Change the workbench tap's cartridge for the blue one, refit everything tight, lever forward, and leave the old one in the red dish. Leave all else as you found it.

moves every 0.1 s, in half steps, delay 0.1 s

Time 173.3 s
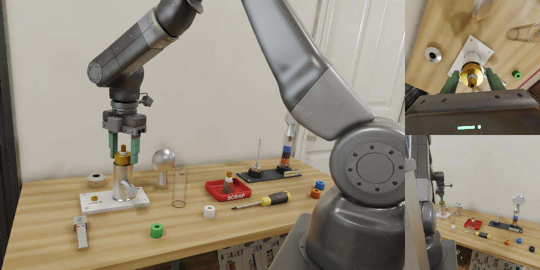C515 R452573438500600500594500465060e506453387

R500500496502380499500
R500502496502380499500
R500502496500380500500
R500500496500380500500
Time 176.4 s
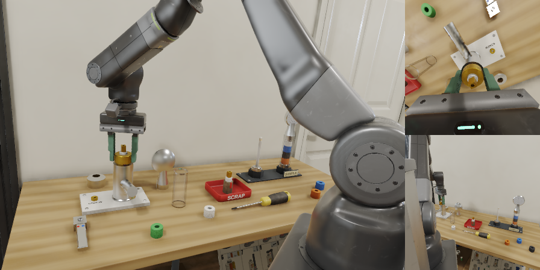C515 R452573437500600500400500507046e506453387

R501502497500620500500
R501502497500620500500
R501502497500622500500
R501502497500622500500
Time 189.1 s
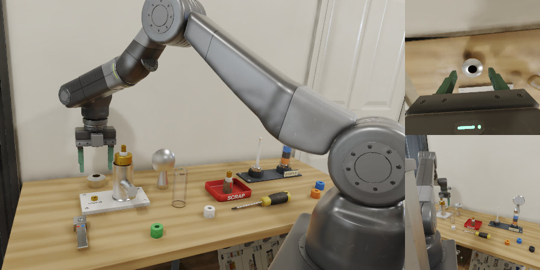C515 R426591459500600501591500542070e487484401

R503524496
R500534496498500501500
R500540496
R503538496
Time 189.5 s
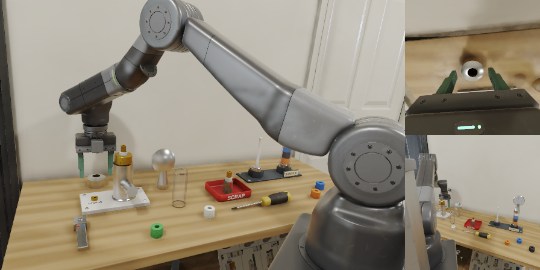C515 R426597459500600500591500542070e486487402

R503528496
R503516496
R503508496
hold
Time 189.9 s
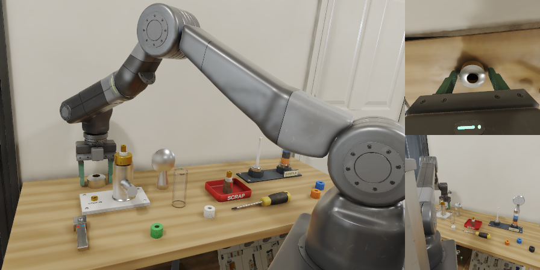C515 R426602459500600500591500542070e485490403

R503500496500500500460
R503500496500500500460
R501500497500500500460
R501500497500500500460
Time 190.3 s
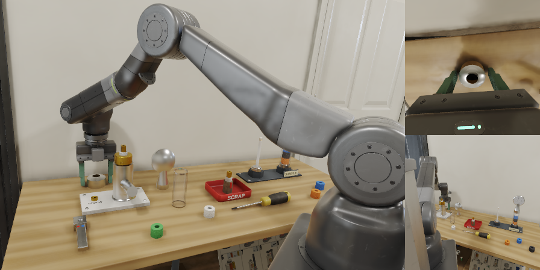C515 R427602459500600500591500542057e485490403

R503500496500500500490
R503500496500500500490
R500500496502500499490
hold
hold
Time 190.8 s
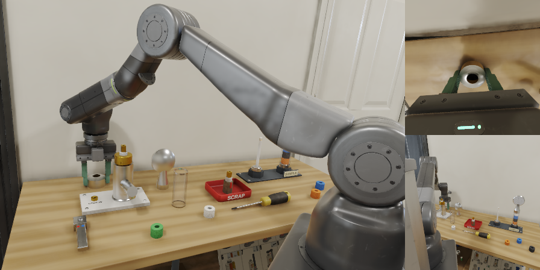C515 R426602459500600500591500542053e484491403

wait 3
R503488496
R503470496
R503442496
R503422496
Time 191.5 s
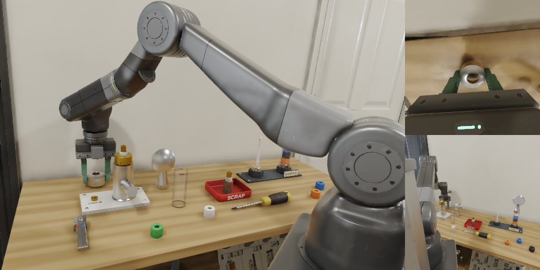C515 R426599459500600500591500542053e485489402

R504408495
R509408491
R519416481
R531430472
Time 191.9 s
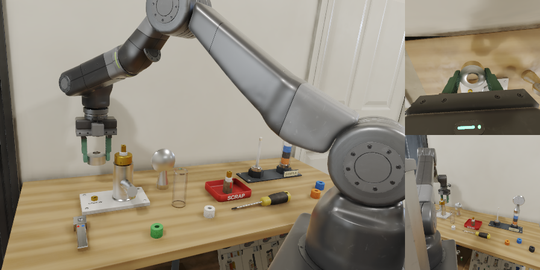C515 R427581459500600500591500542053e490478400

R545438460
R554440453
R560438446
R561438445
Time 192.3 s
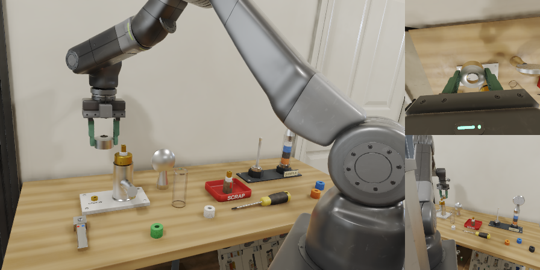C515 R436566452500600500591500542053e499462393

R559442448
R554452453
R542480464
R529510473
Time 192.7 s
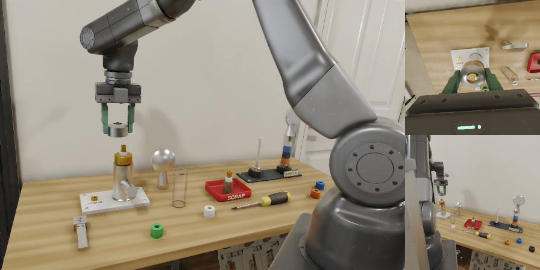C515 R449554441500600500591500542053e512448385

R515542485
R505558493
R502552495
R500534496
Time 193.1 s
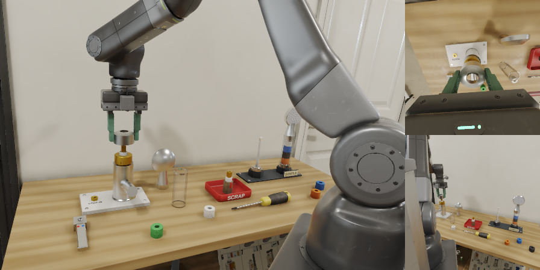C515 R453561438500600500591500542053e511448384

R503516496
R503506496
hold
hold
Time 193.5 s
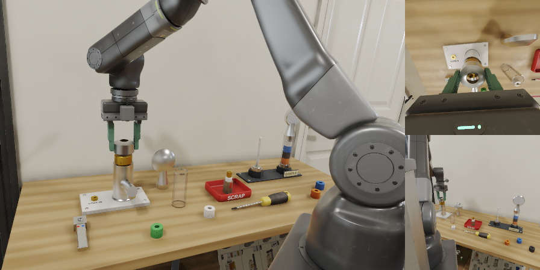C515 R453565438500600500591500542053e510450385

R500502496
R498504496
R498506496
R500510496
R500518496
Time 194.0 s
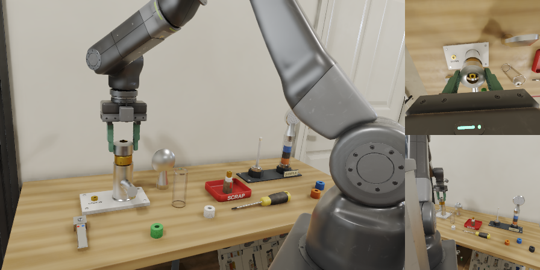C515 R452566438500600500591500542053e509450385

R501524497
R501528497
R503526496
R500520496
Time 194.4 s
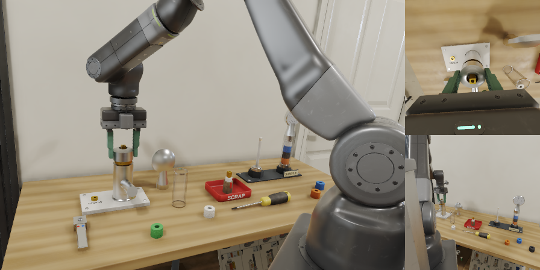C515 R452571438500600500591500542053e507452386

R501512497501500502500
R501506497
hold
hold
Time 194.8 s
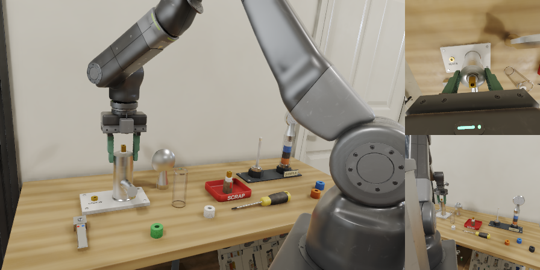C515 R452574438500600500591500542053e506453387

R500502496500500500517
hold
hold
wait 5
R501488497
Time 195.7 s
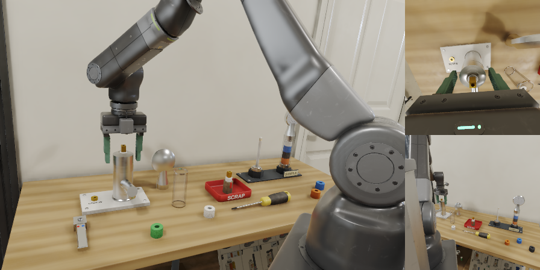C515 R452574438500600500591500542070e506453387

R501472497
R502448495
R500434491500500500474
R493444479503500501500
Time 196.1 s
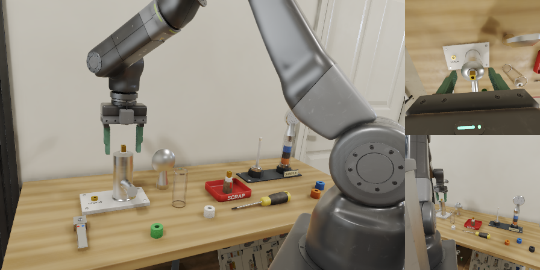C515 R452566438500600500591500542070e509450386

R485468463
R474500443505500502500
R467528429506502503500
R462540416506502503500
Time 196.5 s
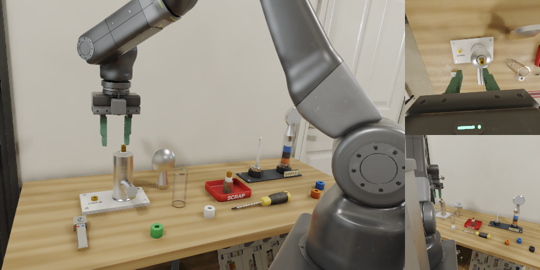C515 R448561429498600503591500542044e511447380

R462544411508500502500
R463542413508500502500
R465542421506500503500
R473550437504500503500
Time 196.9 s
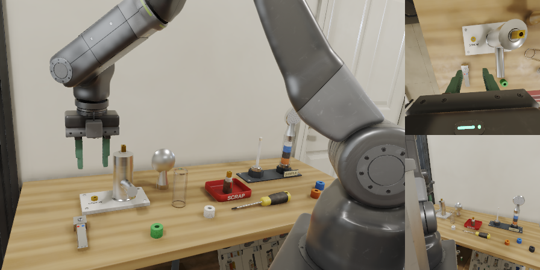C515 R440570411497600508591500542044e505449371

R481560456504500503500
R490572476
R498576488
R502562495
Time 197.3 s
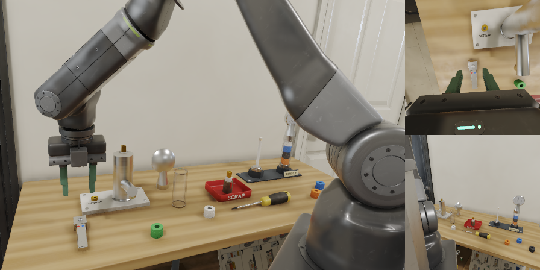C515 R436583403495599510591500542044e497455366

R501540497
R501518497
R501506497
hold
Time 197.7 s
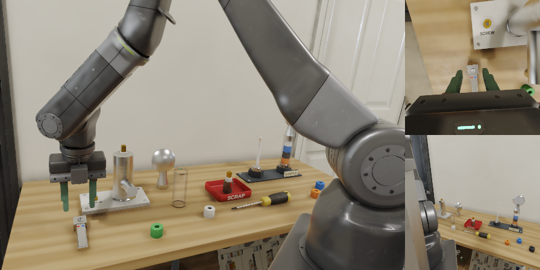C515 R436591403495599510591500542044e492460367

hold
R501504497
R503510496
R503518496502498499500
R503526496
R502530495
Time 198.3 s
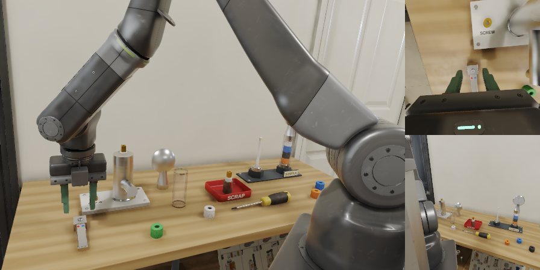C515 R436592403495599510591500542044e491461367

R503532496
R501530497
R501528497
R501520497
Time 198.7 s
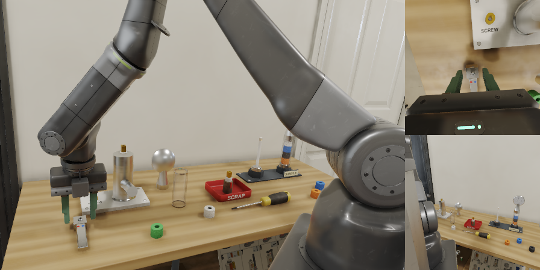C515 R436599403495599511590500543044e488465368

R503514496
hold
R501502497500498500500
R501500497500498500460
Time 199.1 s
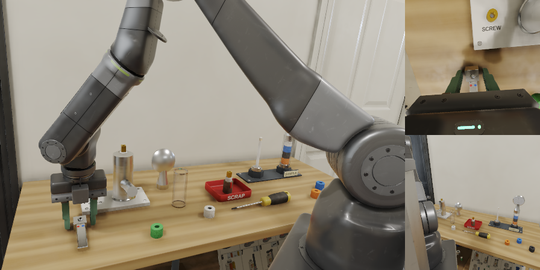C515 R436602403495599511590500543044e486467368

R501502497500500500460
R501502497502500499460
hold
R501500497501500502500
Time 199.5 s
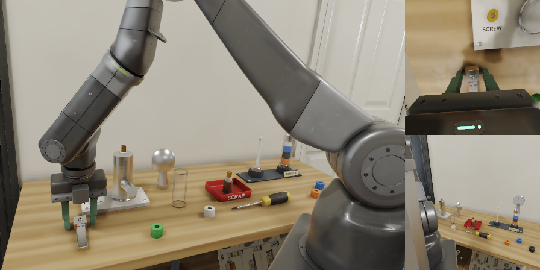C515 R436602403495599511590499543044e486467368

R501500497501500502472
hold
hold
R503488496
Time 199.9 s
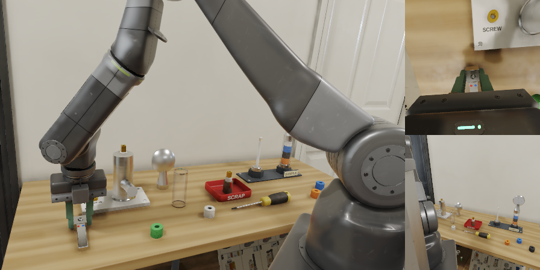C515 R436602403495599511590500544028e486467368

R503470496
R501444497
R502422499
R506414506499502498500
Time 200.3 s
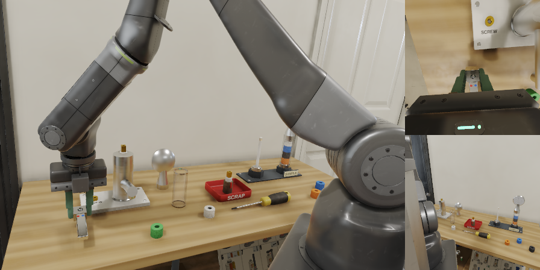C515 R436593403495599511590500544028e490463367

R512420518
R519432535496500497500
R525440550495500498500
R530440561495500498500
